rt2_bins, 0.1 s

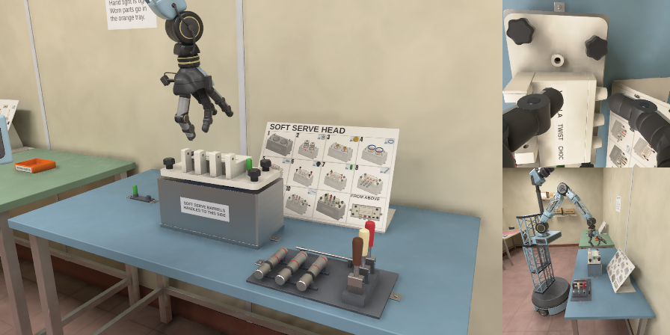R 702 94 283, 13 5 -99, 95 28 14, 44, tips 0 -35 176, 30 126 156, 0 32 178, -30 125 157. Base. Camera 7 -876 486, 66 71 -26, 73 -68 -3

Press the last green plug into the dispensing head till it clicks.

0 125 145 120 128 128 128 182 128 128 128 128 128 128 128 128 128 128 128 128 128 128 128
